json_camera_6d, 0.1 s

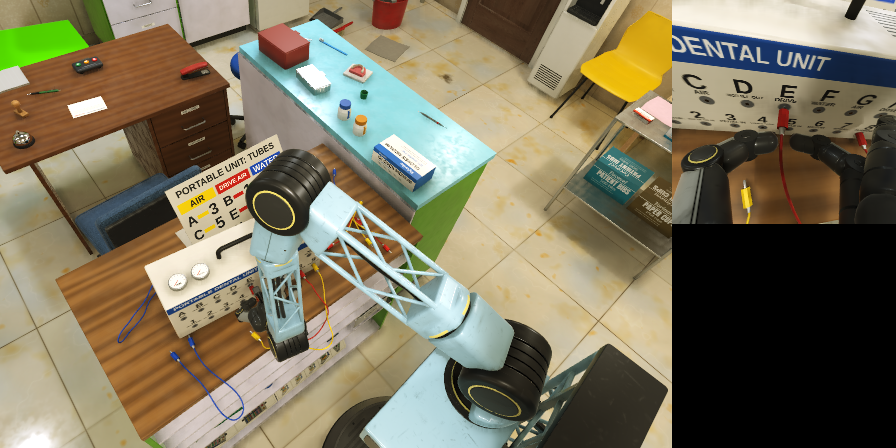R -234 219 1300, -42 -23 88, 85 -44 29, 13, tips 0 -20 158, 30 120 161, 0 17 160, -30 123 158. Base. Camera 1303, 9 -59 -80
{"arm": {"position": [-0.234, 0.219, 1.300], "rotation": [-0.322, -0.866, -0.381, 0.847, -0.444, 0.292], "gripper": 0.013, "thumb": [0.000, -0.020, 0.158], "index": [0.030, 0.120, 0.161], "middle": [0.000, 0.017, 0.160], "ring": [-0.030, 0.123, 0.158]}, "base": [0.000, 0.000, 0.000]}

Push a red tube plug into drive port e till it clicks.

{"arm": {"position": [-0.234, 0.219, 1.300], "rotation": [-0.323, -0.866, -0.381, 0.847, -0.444, 0.292], "gripper": 0.009, "thumb": [0.000, -0.018, 0.157], "index": [0.030, 0.125, 0.158], "middle": [0.000, 0.014, 0.159], "ring": [-0.030, 0.125, 0.157]}, "base": [0.000, 0.000, 0.000]}
